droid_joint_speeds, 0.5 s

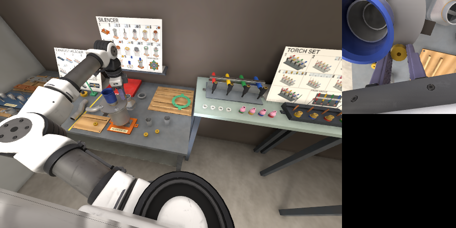R joints -83 102 83 85 79 98 61, 673 361 209, -1 1 -100, 90 44 -1, 25. Torso joints 561. Base. Head 11 49. Camera 247 16 610, 65 13 -75, 20 -98 0

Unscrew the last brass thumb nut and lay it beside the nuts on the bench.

[-0.02, 0.11, 0.12, 0.01, -0.13, -0.12, -2.14, 1.00, 0.000, 0.000, 0.000, 0.000, 0.00, 0.00]
